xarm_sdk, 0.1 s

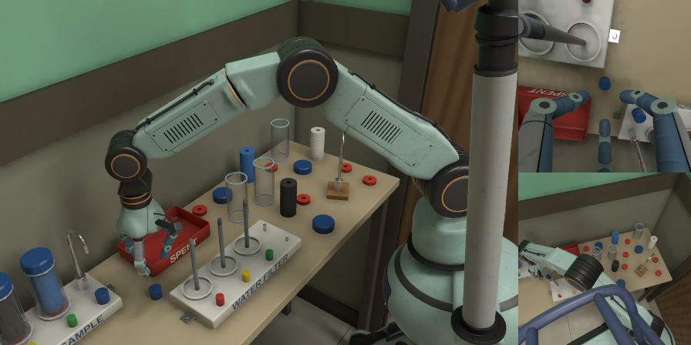R 533 235 930, 0 0 -100, 66 75 0, 50, tips 0 -33 147, 28 17 146, -29 17 147. Base. Camera 66 868 1619, 27 -80 -54, -95 -31 -2
arm.set_servo_cartesian([532.8, 235.2, 930.3, -179.7, -0.1, 138.7])
arm.set_gripper_position(300)
arm.move_thumb(0.0, -33.1, 146.9)
arm.move_index(28.3, 16.6, 146.5)
arm.move_middle(-28.6, 16.8, 147.0)
base.move(0.0, 0.0, 0.0)

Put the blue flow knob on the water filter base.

arm.set_servo_cartesian([532.8, 235.0, 885.9, -180.1, 0.1, 138.8])
arm.set_gripper_position(302)
arm.move_thumb(0.0, -33.5, 146.5)
arm.move_index(28.8, 16.5, 146.7)
arm.move_middle(-28.8, 17.0, 146.8)
